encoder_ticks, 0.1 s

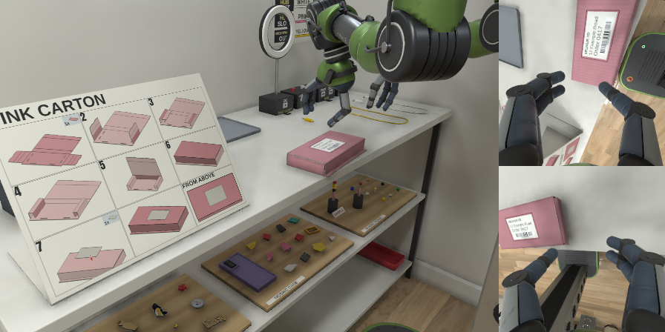R joints 38 -14 104 51 -112 60, 349 -278 120, 19 22 -96, -1 -97 -23, 72, tips 0 -45 145, 12 44 147, -12 44 147. L joints -36 -5 105 18 -112 42, 378 -10 143, 35 -8 -93, -93 -7 -35, 50, tips 0 34 145, 12 -33 147, -12 -33 146. Torso joints 806. Base. Camera -123 840 429, 60 -69 -40, -76 -65 0
2479,1885,3235,2627,776,2733,72,0,-45,145,12,44,147,-12,44,147,1638,1995,3243,2248,779,2524,50,0,34,145,12,-33,147,-12,-33,146,806,0,0,2048

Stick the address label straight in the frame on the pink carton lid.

done
